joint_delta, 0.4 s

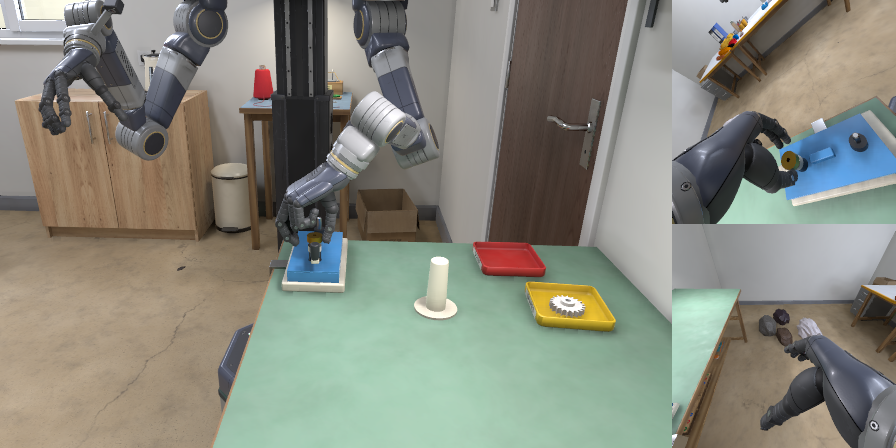R joints 49 37 -25 116 41 -96 36, 498 -276 280, 27 49 -83, 92 -39 7, 96, tips 15 -12 123, 21 106 124, 4 106 125, -13 107 122, -28 104 102. L joints 23 42 -37 73 58 -89 -60, 530 101 87, 0 0 -100, -19 98 0, 39, tips 12 -16 124, 24 -71 125, 6 -71 125, -10 -40 66, -21 -39 59. Torso joints 604. Base. Camera 1362 219 459, -92 -8 -38, -9 100 1

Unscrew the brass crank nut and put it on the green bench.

R500500500499500500500500 L495536497444548451389493t503496499i500504500m500504500r500500500l500500500 B500500500
